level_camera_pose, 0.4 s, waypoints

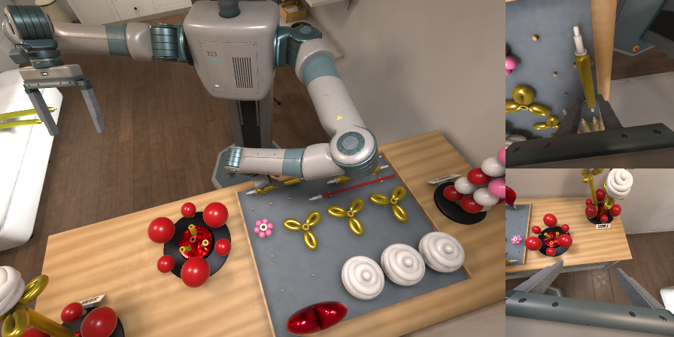R -532 486 447, 1 87 -50, -100 0 -2, 128. L 56 819 444, 56 82 15, -27 0 96, 39. Base. Camera 882, -5 85 52, 100 6 0
R367622362501587450400500498128 L514705361556582515473500596039 B500500500

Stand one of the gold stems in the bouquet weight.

L514714361556582515473500596039
